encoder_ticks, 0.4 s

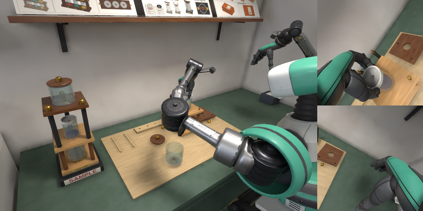R joints 134 72 -68 106 -92 110 -139, 438 -340 414, 0 0 -100, 98 -18 0, 96, tips 15 -12 123, 21 106 124, 4 106 125, -13 107 122, -28 104 102. L joints 111 25 -77 82 75 -76 33, 623 12 244, 0 1 -100, -90 43 0, 53, tips 15 -14 124, 24 -81 125, 6 -82 125, -11 -43 56, -22 -42 51. Torso joints 169. Base. Camera -79 665 660, 74 -48 -46, -54 -84 2
3572,2863,1273,3256,997,3304,469,96,15,-12,123,21,106,124,4,106,125,-13,107,122,-28,104,102,3305,2336,1170,2985,2897,1183,2418,53,15,-14,124,24,-81,125,6,-82,125,-11,-43,56,-22,-42,51,169,0,0,2048

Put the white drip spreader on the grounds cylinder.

3572,2863,1273,3256,996,3304,469,96,15,-12,123,21,106,124,4,106,125,-13,107,122,-28,104,102,3298,2338,1168,2990,2891,1189,2421,38,16,-33,121,23,-72,124,6,-72,123,-11,-43,56,-21,-41,52,169,0,0,2048
